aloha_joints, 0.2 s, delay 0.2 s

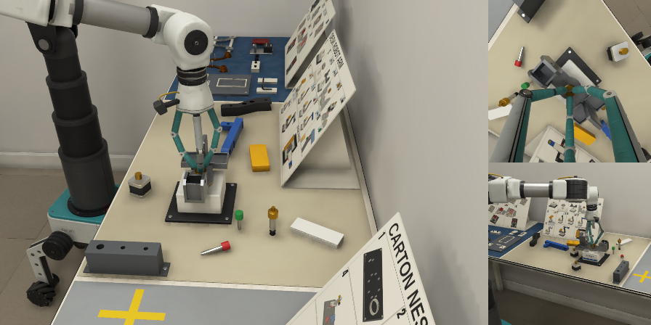R joints 88 62 -108 100 85 -70 -73, 555 -394 109, 0 0 -100, -39 92 0, 13, tips 0 -13 199, 11 7 200, -11 7 199. Torso joints 426. Base. Camera 848 -1228 686, -19 82 -55, 98 21 -1
[1.542, 1.077, -1.891, 1.753, 1.478, -1.224, -1.273, 0.08, 0.000, -0.013, 0.199, 0.011, 0.007, 0.200, -0.011, 0.007, 0.199, 0.426, 0.000, 0.000, 0.000]

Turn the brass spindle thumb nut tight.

[1.543, 1.076, -1.891, 1.747, 1.486, -1.226, -1.755, 0.08, 0.000, -0.014, 0.200, 0.011, 0.006, 0.200, -0.011, 0.007, 0.199, 0.426, 0.000, 0.000, 0.000]
